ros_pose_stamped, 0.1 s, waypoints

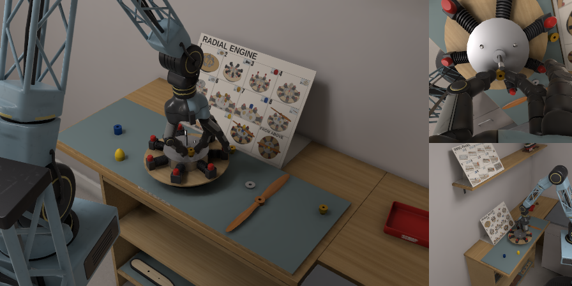R 524 -157 1014, 4 -5 -100, 57 -82 7, 15, tips 0 -20 175, 30 95 177, 0 18 177, -30 95 176. Base. Camera -526 -553 1844, 77 24 -59, 31 -95 1
pose: {position: {x: 0.5236, y: -0.1566, z: 1.0140}, orientation: {x: 0.953, y: 0.301, z: 0.013, w: 0.032}}
gripper: {position: 0.0147}
thumb: {thumb_x: 0.0000, thumb_y: -0.0201, thumb_z: 0.1751}
index: {index_x: 0.0303, index_y: 0.0952, index_z: 0.1766}
middle: {middle_x: 0.0000, middle_y: 0.0179, middle_z: 0.1772}
ring: {ring_x: -0.0303, ring_y: 0.0946, ring_z: 0.1763}
base: {forward: 0.0000, left: 0.0000, turn_left: 0.000}

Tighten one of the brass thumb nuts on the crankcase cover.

pose: {position: {x: 0.5234, y: -0.1564, z: 1.0150}, orientation: {x: 0.999, y: -0.003, z: 0.024, w: 0.026}}
gripper: {position: 0.0001}
thumb: {thumb_x: 0.0000, thumb_y: 0.0016, thumb_z: 0.1658}
index: {index_x: 0.0303, index_y: 0.0949, index_z: 0.1768}
middle: {middle_x: 0.0000, middle_y: -0.0149, middle_z: 0.1605}
ring: {ring_x: -0.0303, ring_y: 0.0952, ring_z: 0.1756}
base: {forward: 0.0007, left: 0.0000, turn_left: 0.000}
